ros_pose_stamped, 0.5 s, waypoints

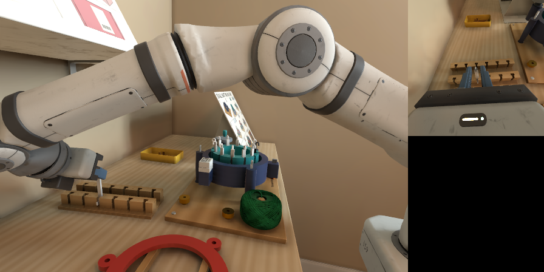R 739 159 871, 20 -81 -54, -97 -24 0, 20. Base. Camera 362 482 1060, 36 -91 -22, -93 -37 3
pose: {position: {x: 0.7388, y: 0.1589, z: 0.8711}, orientation: {x: 0.693, y: -0.539, z: 0.376, w: 0.295}}
gripper: {position: 0.0197}
base: {forward: 0.0000, left: 0.0000, turn_left: 0.000}

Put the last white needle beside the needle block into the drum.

pose: {position: {x: 0.7411, y: 0.1517, z: 0.8663}, orientation: {x: 0.695, y: -0.540, z: 0.373, w: 0.293}}
gripper: {position: 0.0000}
